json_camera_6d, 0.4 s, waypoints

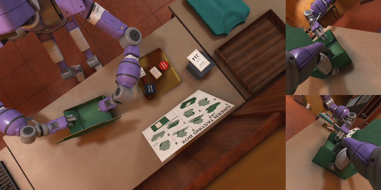R -405 143 1118, 28 5 96, 88 -41 -24, 31, tips 15 25 124, 24 71 125, 6 71 125, -11 41 60. L -201 59 1135, -5 20 98, 92 -37 12, 26, tips 15 -26 124, 24 -67 125, 6 -67 125, -9 -40 65. Base. Camera 1179, 0 -15 -99
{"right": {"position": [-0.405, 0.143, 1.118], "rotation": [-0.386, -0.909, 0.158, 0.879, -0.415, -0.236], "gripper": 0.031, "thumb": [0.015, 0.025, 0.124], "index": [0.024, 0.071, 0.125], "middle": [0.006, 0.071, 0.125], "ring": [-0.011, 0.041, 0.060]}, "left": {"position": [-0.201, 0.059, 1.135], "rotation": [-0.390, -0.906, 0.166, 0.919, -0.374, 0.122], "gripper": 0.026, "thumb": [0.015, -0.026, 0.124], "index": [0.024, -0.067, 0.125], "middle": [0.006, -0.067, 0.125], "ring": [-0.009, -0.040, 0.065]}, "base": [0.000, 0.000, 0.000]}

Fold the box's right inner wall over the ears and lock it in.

{"right": {"position": [-0.410, 0.144, 1.123], "rotation": [-0.387, -0.911, 0.141, 0.909, -0.402, -0.111], "gripper": 0.022, "thumb": [0.016, 0.030, 0.123], "index": [0.024, 0.067, 0.125], "middle": [0.006, 0.068, 0.125], "ring": [-0.010, 0.041, 0.062]}, "left": {"position": [-0.202, 0.059, 1.147], "rotation": [-0.385, -0.912, 0.143, 0.922, -0.371, 0.114], "gripper": 0.026, "thumb": [0.015, -0.026, 0.124], "index": [0.023, -0.066, 0.125], "middle": [0.006, -0.067, 0.125], "ring": [-0.010, -0.041, 0.072]}, "base": [0.000, 0.000, 0.000]}
